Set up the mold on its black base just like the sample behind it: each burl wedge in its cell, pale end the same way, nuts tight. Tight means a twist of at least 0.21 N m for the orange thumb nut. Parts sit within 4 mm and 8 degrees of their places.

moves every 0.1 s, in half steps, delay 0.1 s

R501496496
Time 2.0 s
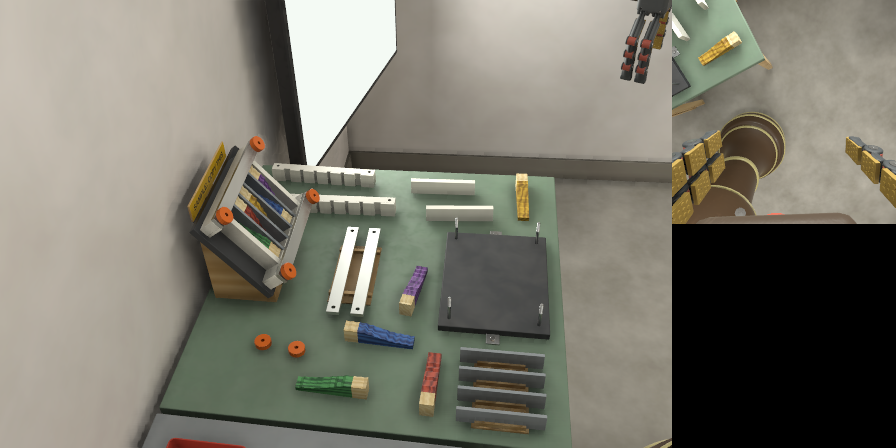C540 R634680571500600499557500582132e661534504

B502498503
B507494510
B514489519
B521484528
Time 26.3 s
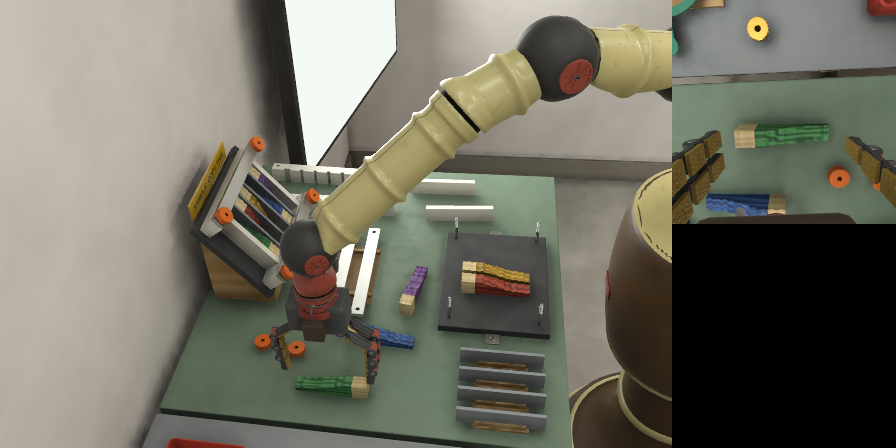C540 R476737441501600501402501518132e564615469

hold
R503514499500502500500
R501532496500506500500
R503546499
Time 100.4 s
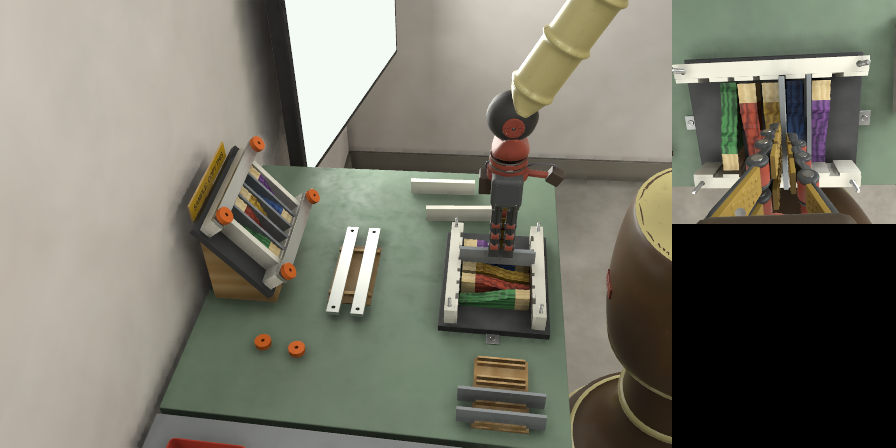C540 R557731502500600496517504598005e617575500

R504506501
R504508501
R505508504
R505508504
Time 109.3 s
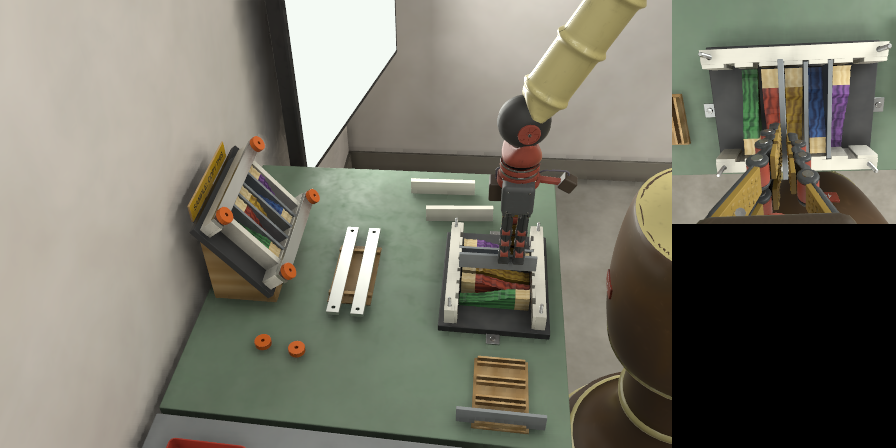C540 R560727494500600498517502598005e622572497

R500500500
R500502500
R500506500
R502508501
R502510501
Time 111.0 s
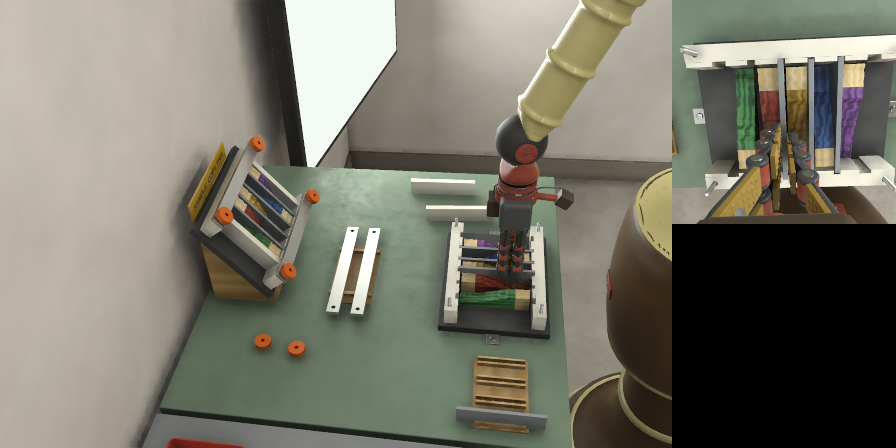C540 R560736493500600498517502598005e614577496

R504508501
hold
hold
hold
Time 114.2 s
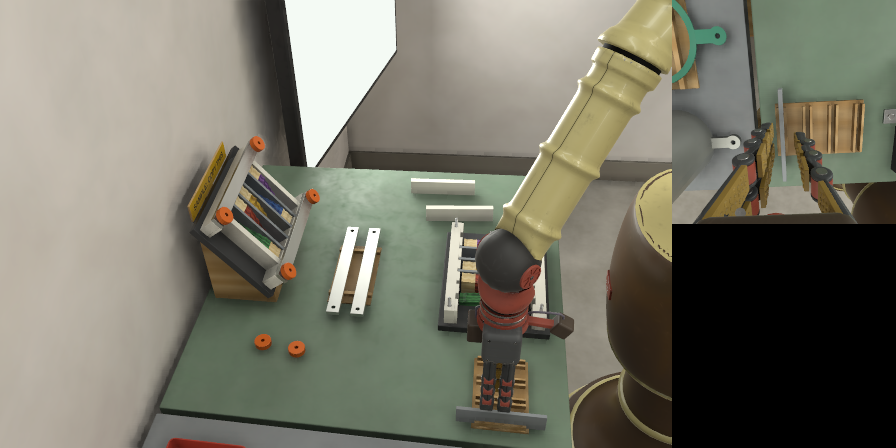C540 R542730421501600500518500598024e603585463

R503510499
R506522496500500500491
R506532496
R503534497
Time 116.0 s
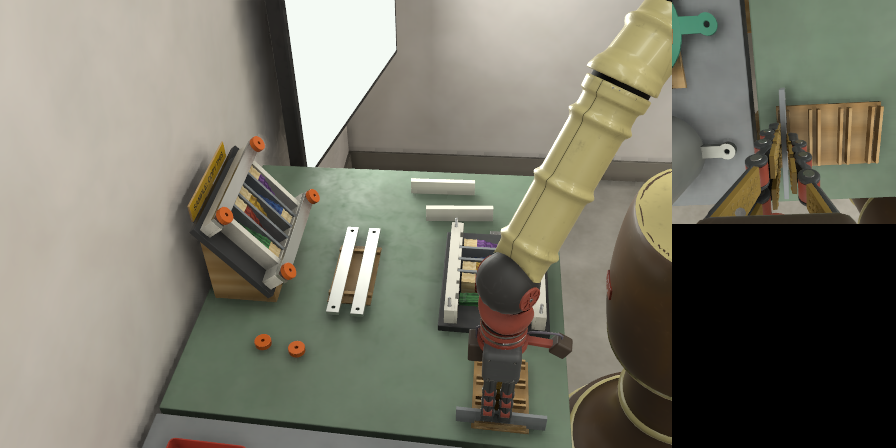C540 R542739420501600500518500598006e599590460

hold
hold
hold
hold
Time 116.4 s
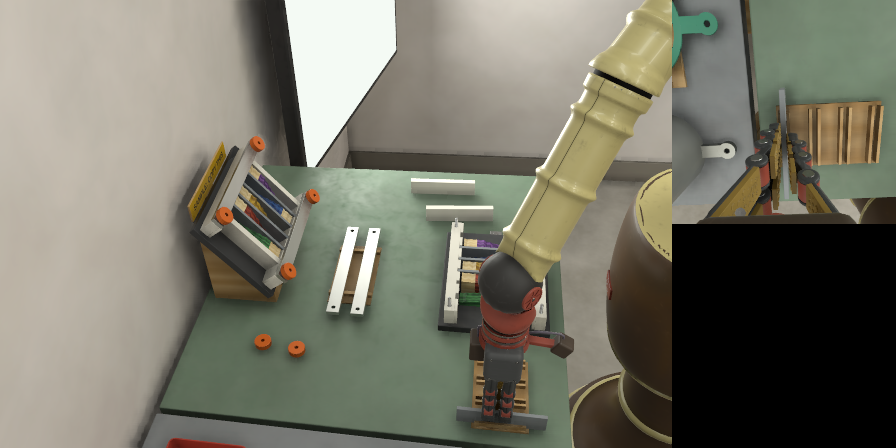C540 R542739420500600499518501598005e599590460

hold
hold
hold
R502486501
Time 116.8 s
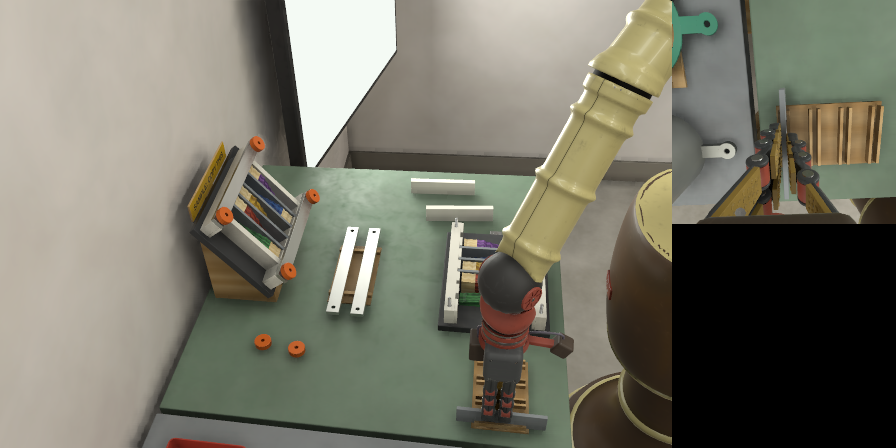C540 R542739420500600499518501598005e599590460

R502472501
R502452501
R504436506
R506420530
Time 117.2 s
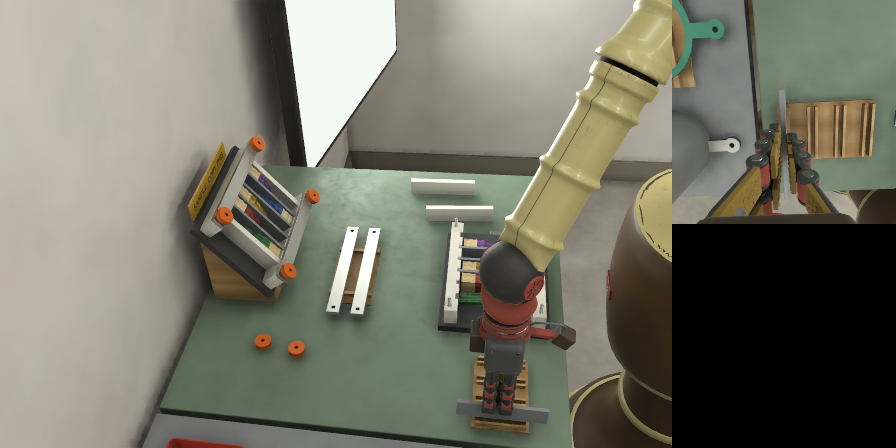C540 R542731421500600499518501598005e603586462

R510414562
R514432593498500499500
R516458615
R515482628
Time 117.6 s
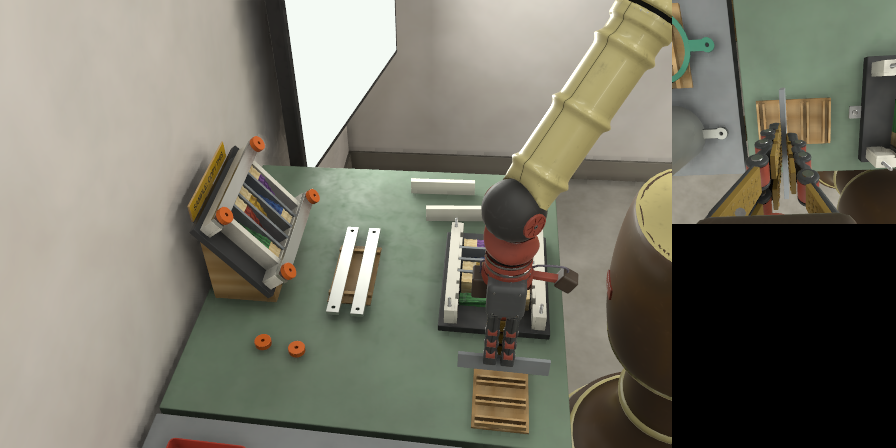C540 R545718438500600497518503598005e613576476

R514490630
R517496629
R519500629500500500500
R517506629
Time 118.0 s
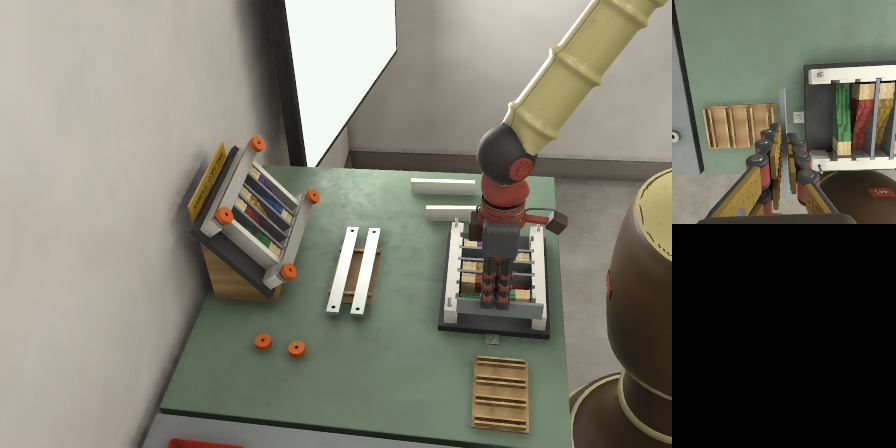C540 R547717465500600496518504598005e618572487

R515512622
R515524596
R514534565
R508534535
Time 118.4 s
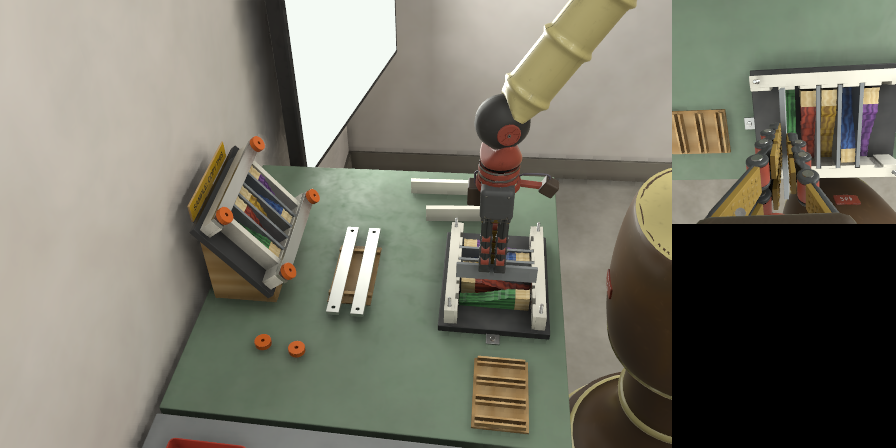C540 R550721484500600496518504598005e619572493

R502526516
R502514505
R503504503
hold
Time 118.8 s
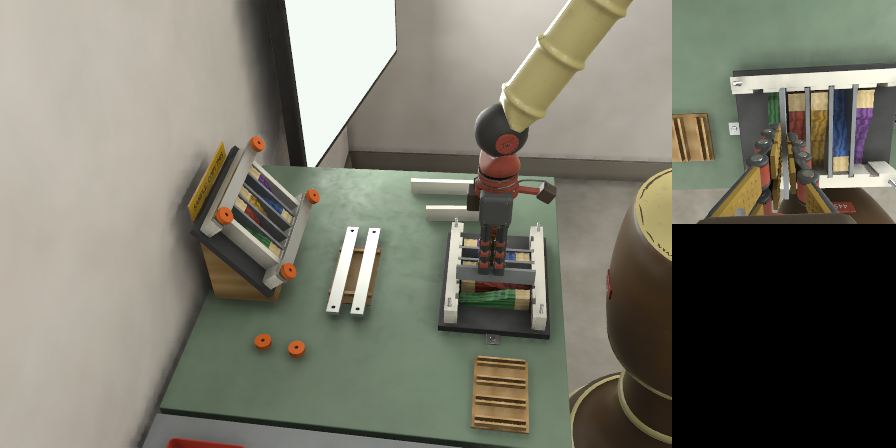C540 R550726487500600497518503598005e616574494

hold
hold
R504500501
R506502500500498500500
R506504500
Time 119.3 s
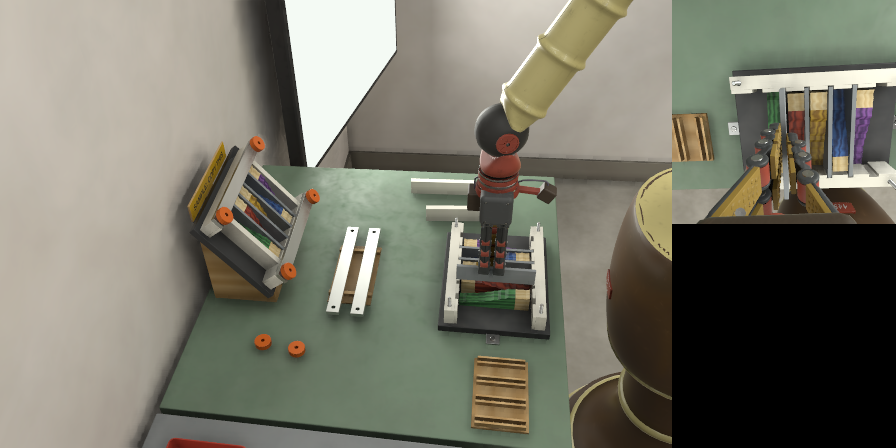C540 R550726487500600497518503598005e615574494

R502506501
R502508501
R502510501
R504510501499500502500
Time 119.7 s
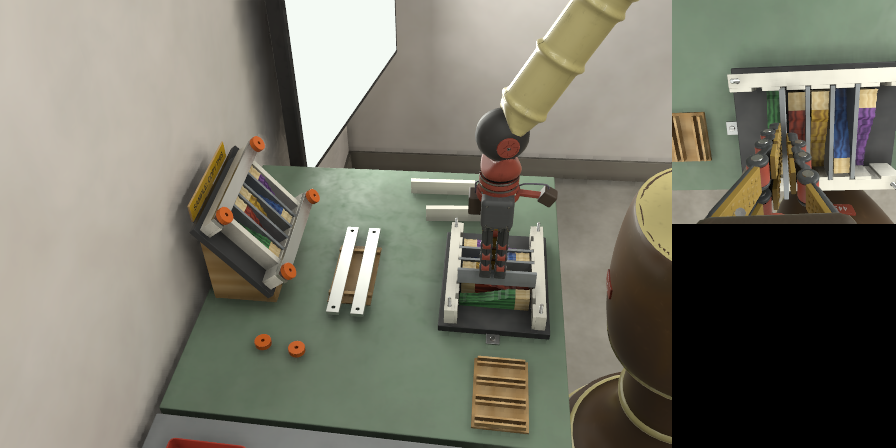C540 R551728487500600497517503598005e614575494

R504508501
R504508501
R502510501
R502510501
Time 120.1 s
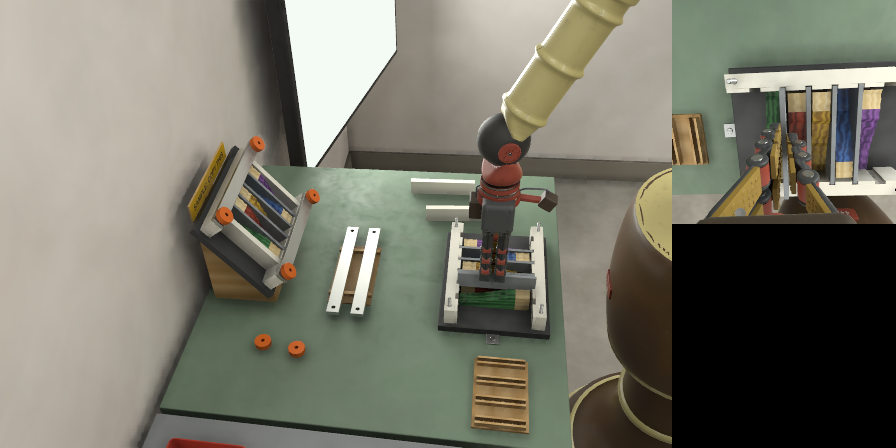C540 R551731487499600497517503598005e612576494

R502508501
R501508503
R503510503
R504510501
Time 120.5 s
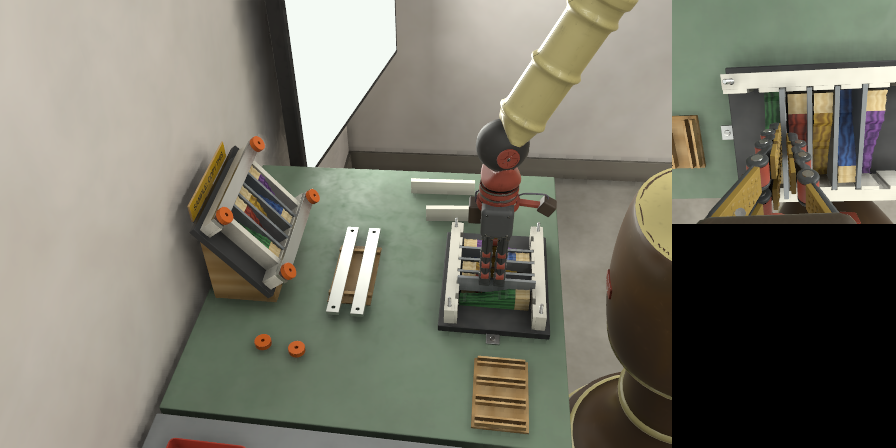C540 R551734487500600497517503598005e610578494

R502508501
R504506501
R504506501
hold
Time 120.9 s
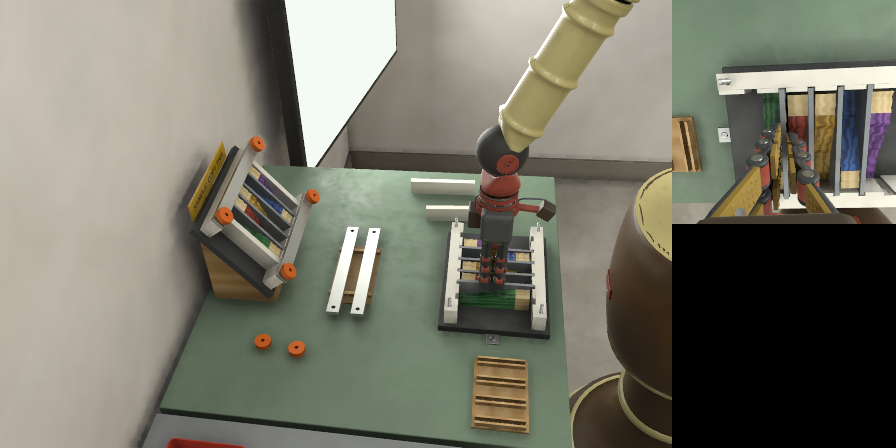C540 R551736487499600497517503598005e609579494

hold
hold
R504498501500500500514
R504498501500500500504
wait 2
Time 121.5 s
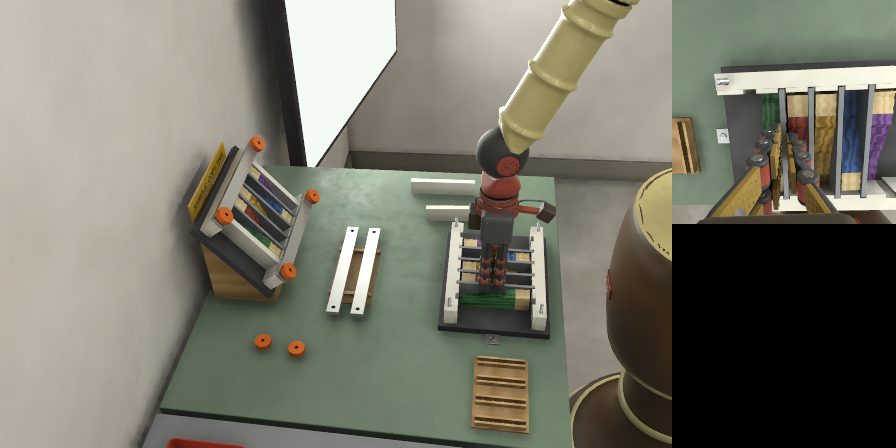C540 R551736487499600497517503598005e609579494

hold
hold
hold
hold
R502480501500500500524
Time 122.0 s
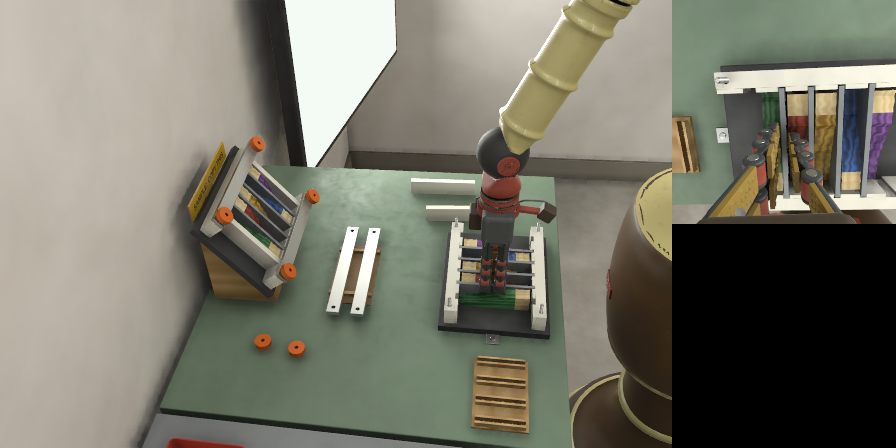C540 R551736487500600497517503598010e609579494

R502462507
R495444536500498500500
R484442569500496500500
R475456598
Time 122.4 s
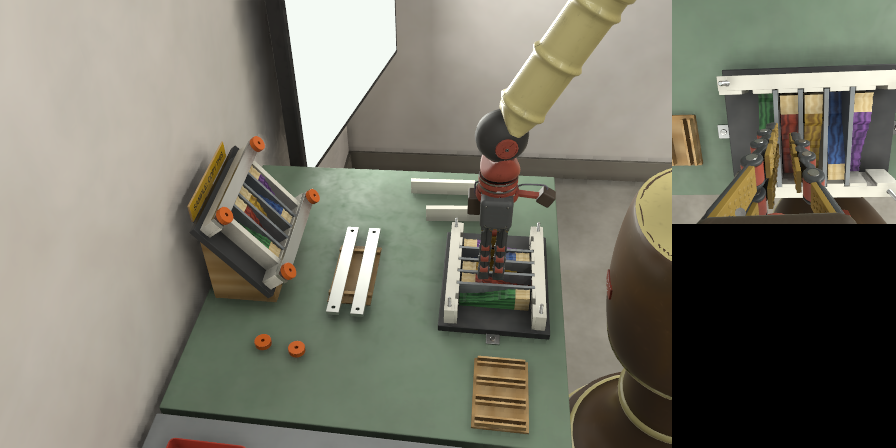C540 R550727494499600497516503599019e615575497

R471476615503496499500
R475490626503496499500
R476496628503496499500
R476498628504496500500
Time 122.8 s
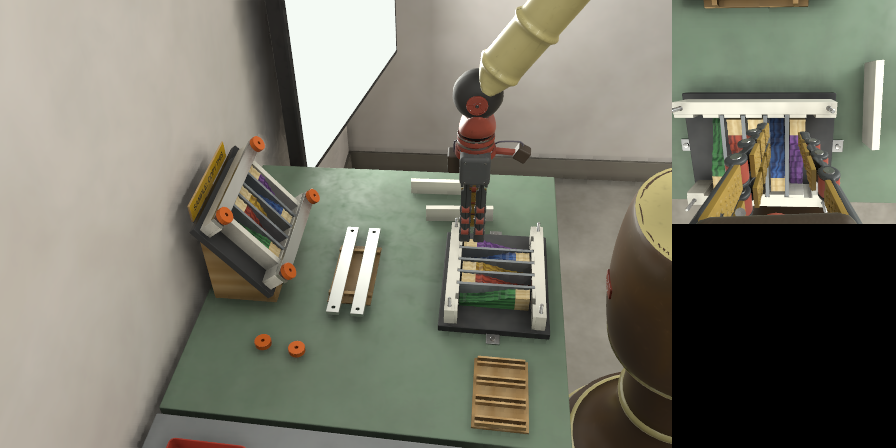C540 R543724518500600497513503599034e612576506

R472502624504496500500
R472510618504496500500
R476520607504496501500
R487526574
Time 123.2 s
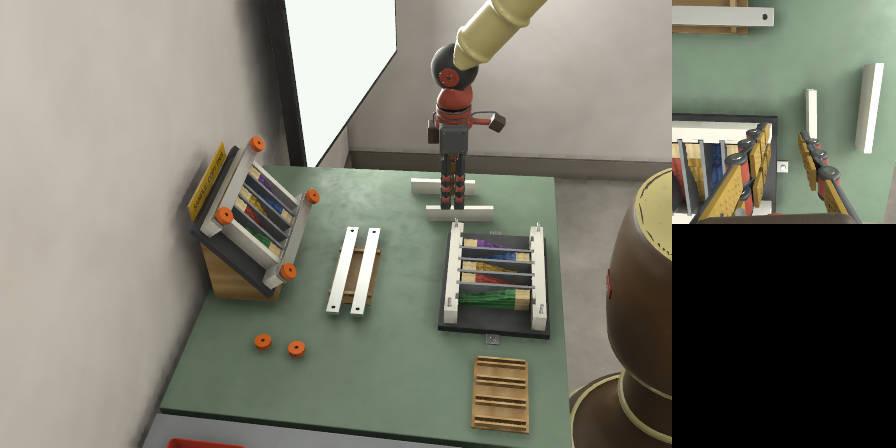C540 R537727542501600498510502599034e604580517

R495526541
R501516515
hold
hold
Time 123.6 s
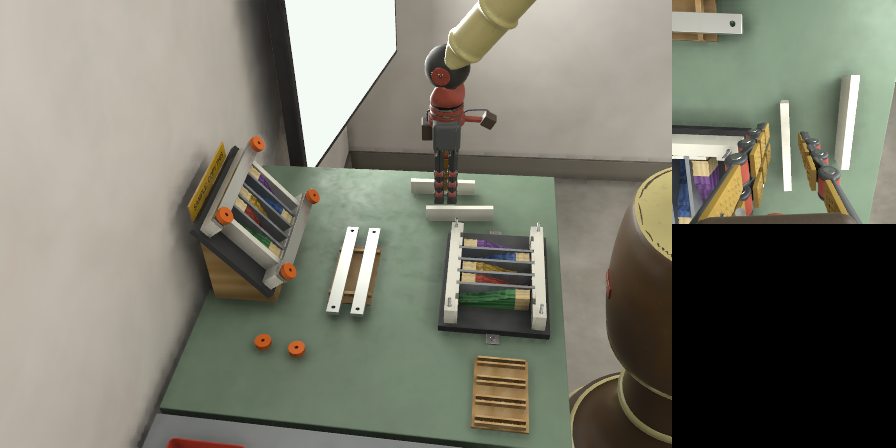C540 R536730548500600499510501600034e602583520

hold
hold
hold
R503498499
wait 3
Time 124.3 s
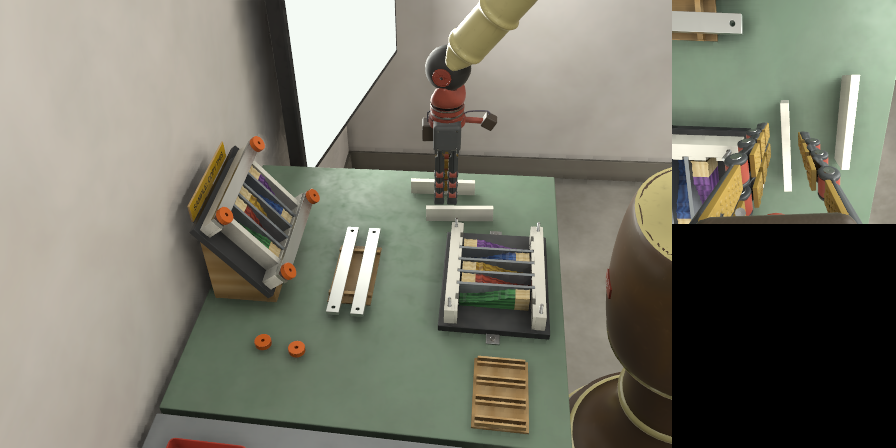C540 R536731548500600499510501600034e602583520

R504512500
R506528502500500500487
R506542502
R501544503
R501536503
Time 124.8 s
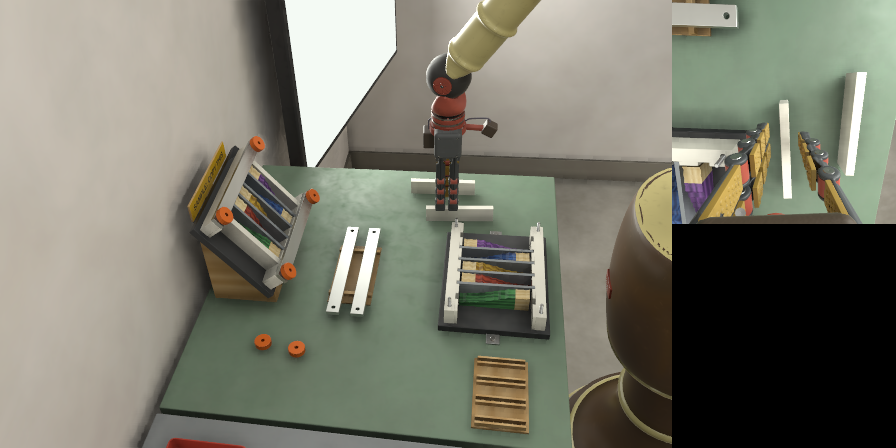C540 R537736548500600499510501600034e599586522

R501524503
R502510501
hold
hold
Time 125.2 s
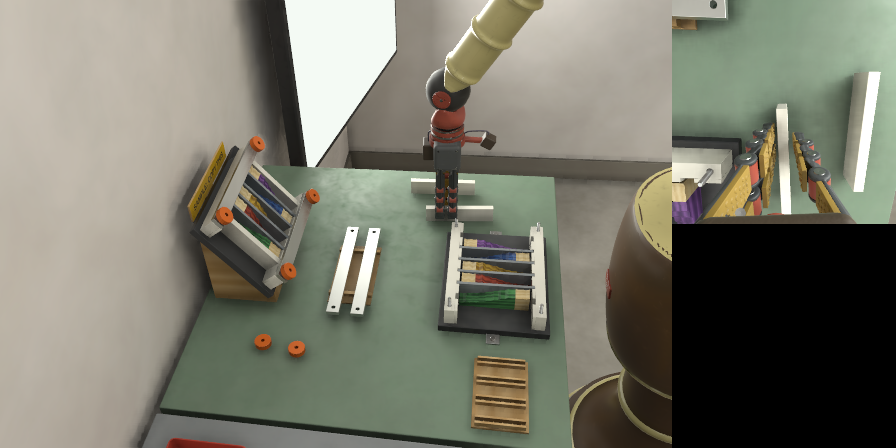C540 R537743548500600499510501600021e596589523

hold
hold
hold
hold
R503496499500500500490
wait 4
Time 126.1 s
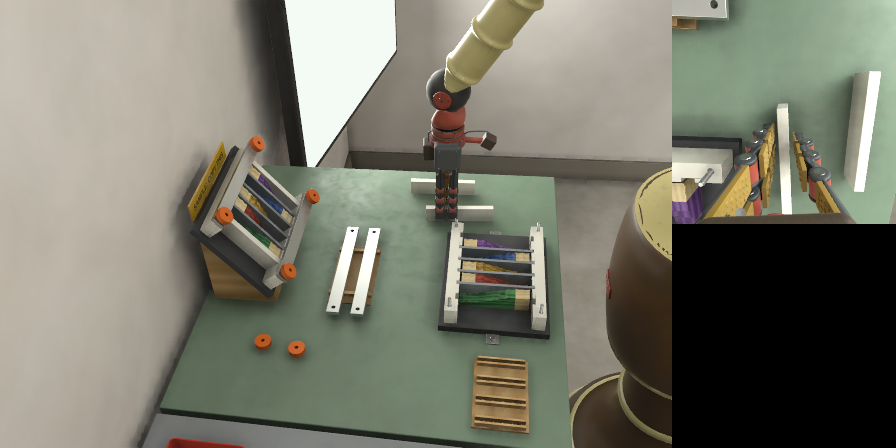C540 R537742548500600499510501600020e596589523

hold
hold
hold
R503498499500500500494
R503498499500500500494
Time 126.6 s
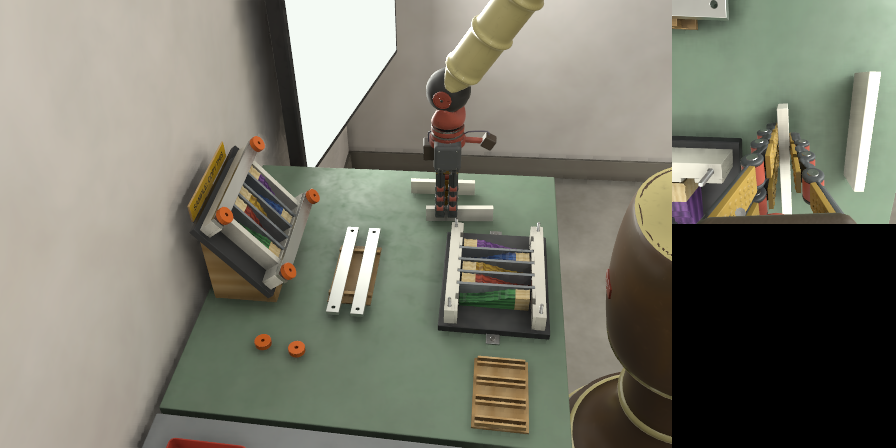C540 R537742548500600499510501600012e596589523

R503498499500500500494
hold
hold
R502498501
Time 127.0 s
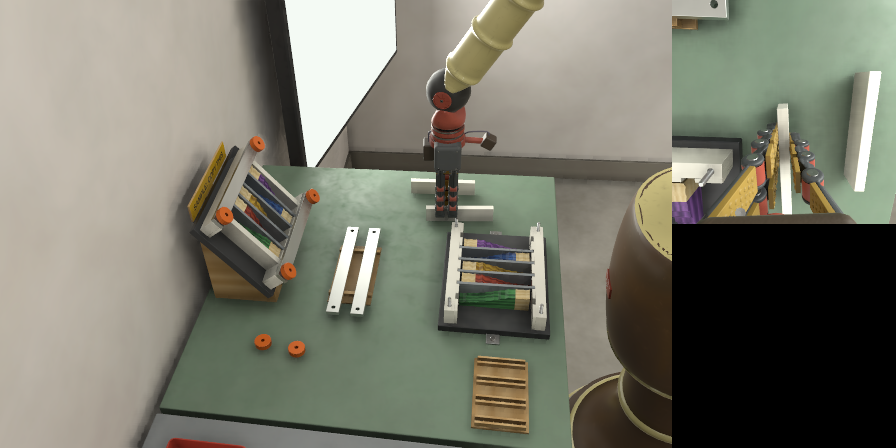C540 R537742548500600499510501600011e596589523

hold
hold
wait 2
R503478499
R504456495
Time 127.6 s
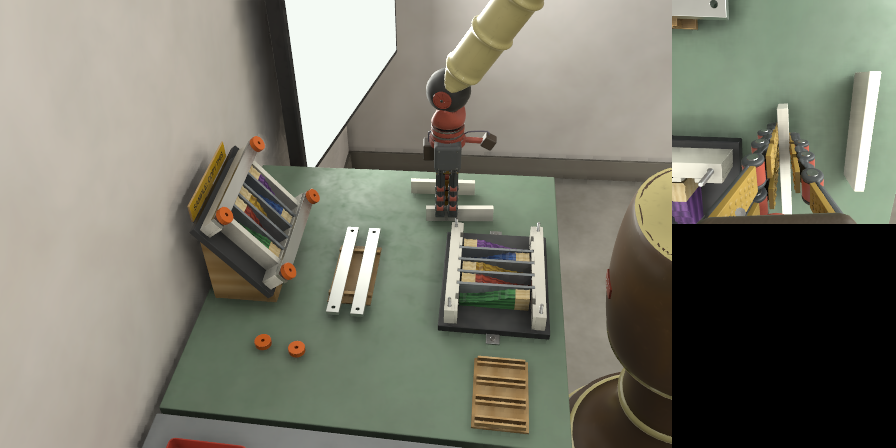C540 R537741548500600499510501600011e596588523

R505424476502502501500
R508408452
R509416416500504500500
R510444386
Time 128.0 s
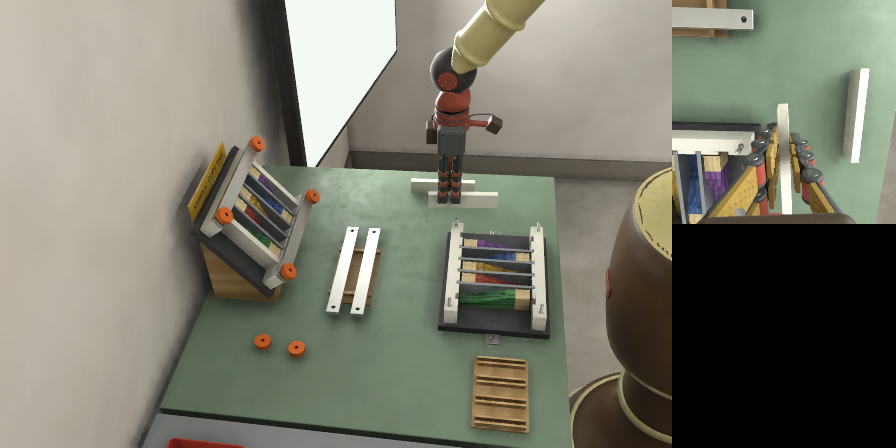C540 R538725539499600500512500599011e607579514

R513472370499504497500
R514488368
R517496365496504499500
R517498365
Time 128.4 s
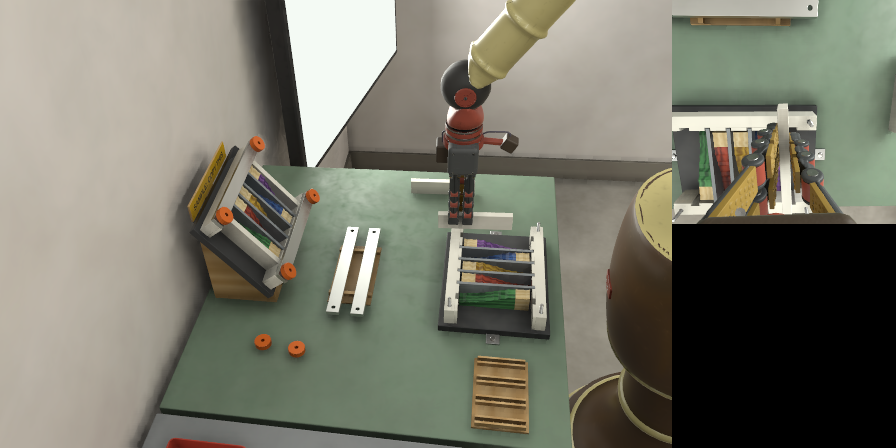C540 R541722511500600501514499599011e612575502

R515500366496504500500
R513506372
R511514393496504500500
R510522418
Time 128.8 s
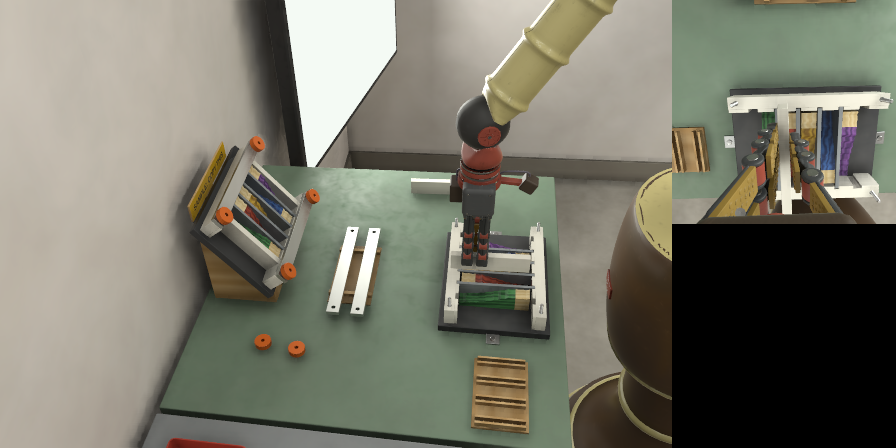C540 R544724485500600501516499599011e613575493

R506524451
R502520477
R502510494
hold
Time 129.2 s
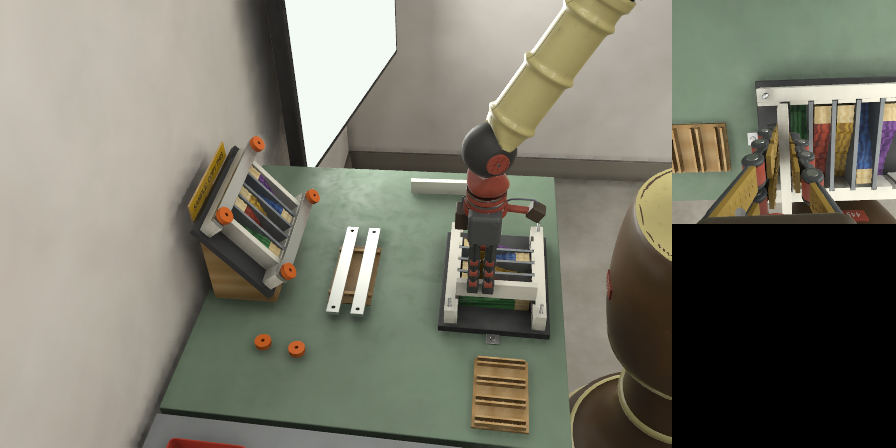C540 R544728478500600499517501599011e610577490

R504498501500500500500
hold
hold
R502498505
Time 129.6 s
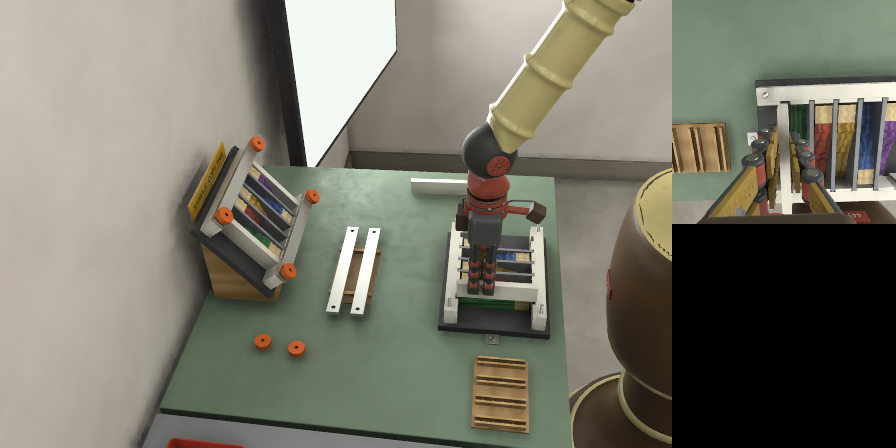C540 R544728478500600499517501599011e610577490

R505500508
R506502507
R505504504
R501508503
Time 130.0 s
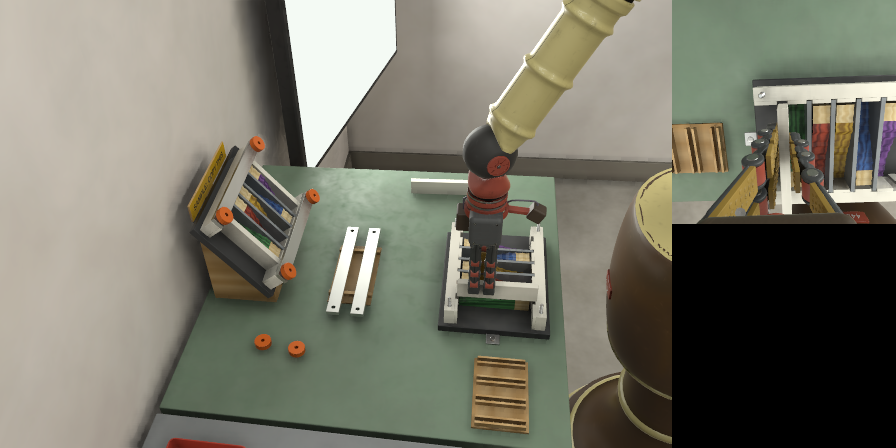C540 R545729479500600499517501599011e609578490

R501510503
R501510503
R501494503
hold
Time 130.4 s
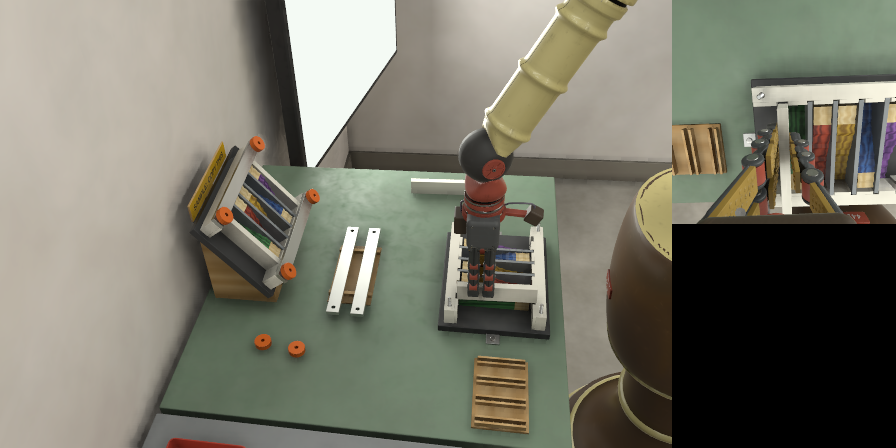C540 R545731479502600499517501599011e607579490

hold
hold
R502496501
hold
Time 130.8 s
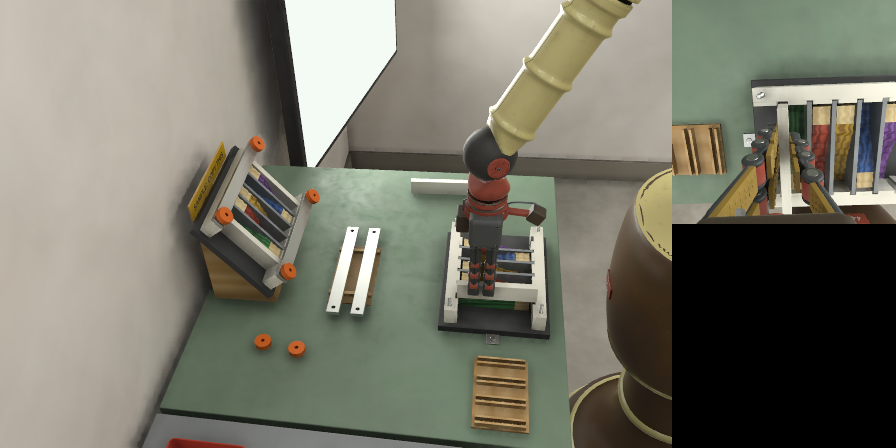C540 R545730479500600499517501599011e609578490

R501494503
R501490503
R502488501500502500500
hold
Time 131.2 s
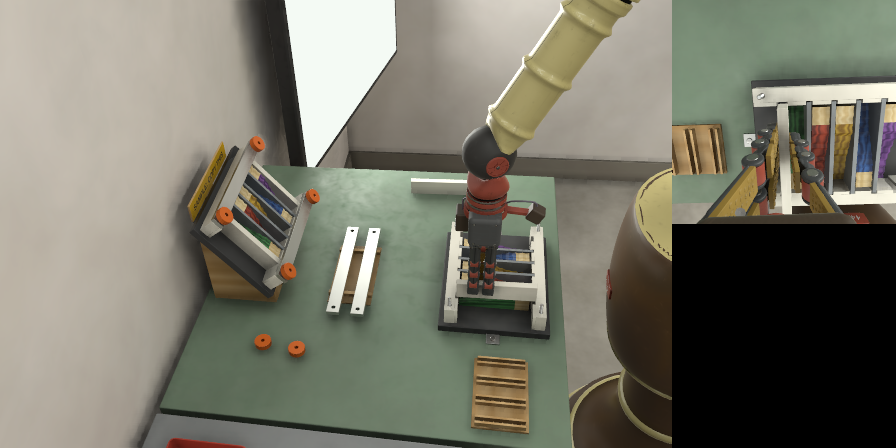C540 R545729480500600499517501598011e609577490

R502496501500502500500
R500498500
hold
hold
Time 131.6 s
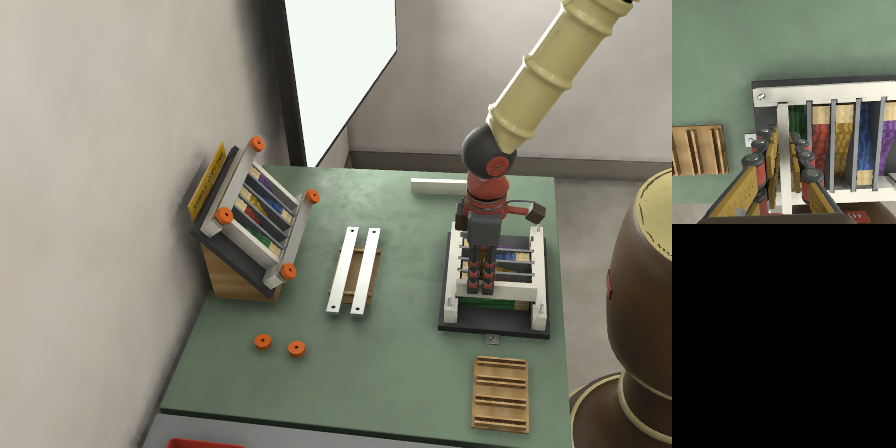C540 R544729479500600499518500598011e609577490

hold
hold
hold
R503496503
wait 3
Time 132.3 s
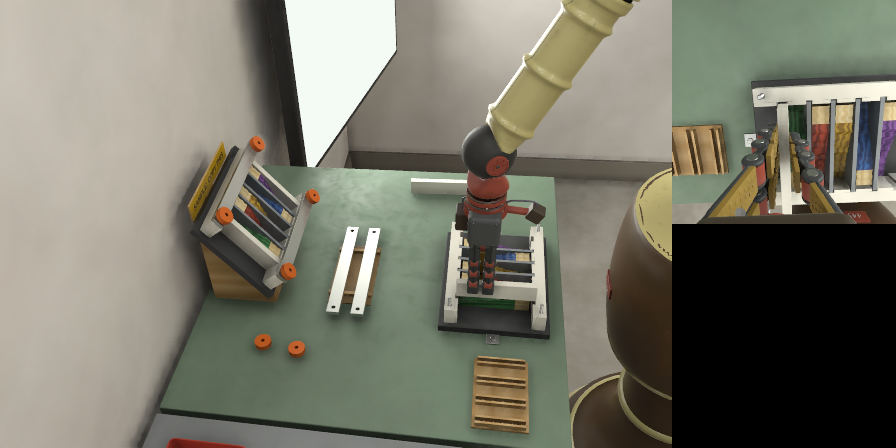C540 R544729479500600499518500598011e609577490

hold
R504498501
R504502501
R502506501
R499508502
R501506503
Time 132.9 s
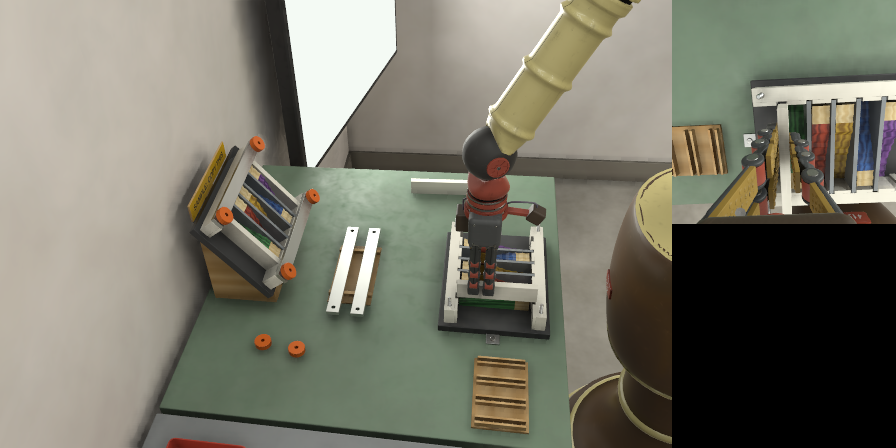C540 R544730479500600499518500598011e608578490

R503506503
R506508502
R506510502
R506510502
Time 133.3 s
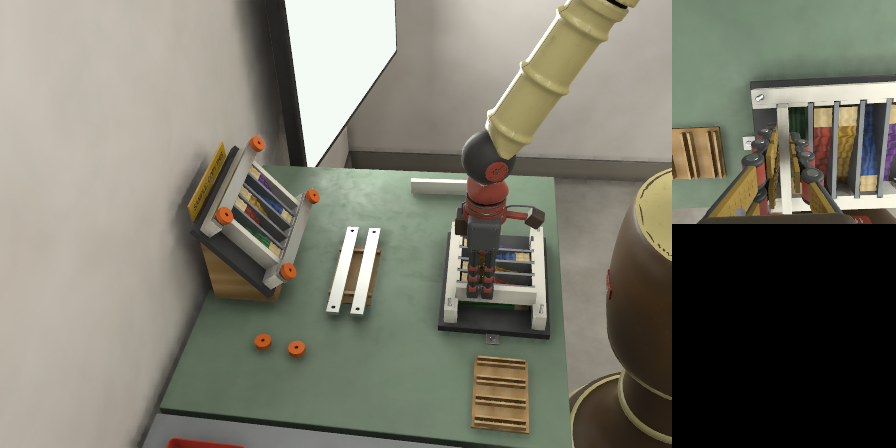C540 R544732479500600499518501598011e607579490

R506508502
R504508501
R504508501
R504508501
